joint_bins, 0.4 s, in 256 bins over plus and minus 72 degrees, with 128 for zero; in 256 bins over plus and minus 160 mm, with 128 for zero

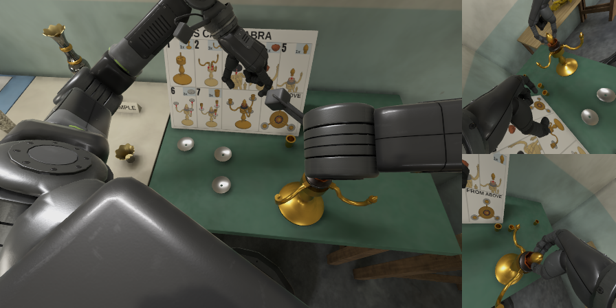R joints 112 6 -105 124 72 -93 134, 341 20 217, 0 1 -100, 96 -26 0, 20, tips 14 30 124, 23 66 125, 6 65 125, -10 42 56, -22 42 51. L joints 45 53 -24 104 95 -92 -41, 423 260 222, 0 0 -100, -20 98 0, 40, tips 15 -9 116, 15 -84 117, 6 -44 74, -10 -40 66, -21 -39 59. Torso joints 293. Base. Head 35 57. Camera 68 43 609, 41 32 -85, 58 -82 -2

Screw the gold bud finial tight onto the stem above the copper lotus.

117 116 136 100 157 100 178 15 126 120 131 129 131 129 128 132 130 128 128 128 128 128 128 129 128 128 128 128 128 129 106 128 128 128 128 128 128 128 128 128 128 128 128 128 128 128 127 128 128 128 128 128
